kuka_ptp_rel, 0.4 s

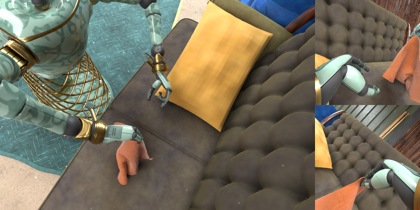R joints 150 24 1 124 -40 39 1, 468 -146 668, 47 27 -84, 79 31 53, 0, tips 13 35 105, 14 46 106, 5 38 53. L joints 55 52 95 101 -34 0 -17, 436 44 543, 0 -87 -49, -99 8 -14, 29, tips 13 -11 104, 13 -67 105, 5 -37 63. Torso joints 327. Camera 539 -311 1317, -11 41 -91, 86 49 12

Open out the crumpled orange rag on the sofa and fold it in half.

R: PTP_REL {A1 14.17, A2 -4.10, A3 2.68, A4 4.64, A5 6.74, A6 -7.51, A7 4.58}
R: GRIP(0.1)
L: PTP_REL {A1 -7.05, A2 -1.30, A3 8.91, A4 -2.90, A5 -0.01, A6 -5.26, A7 -1.73}
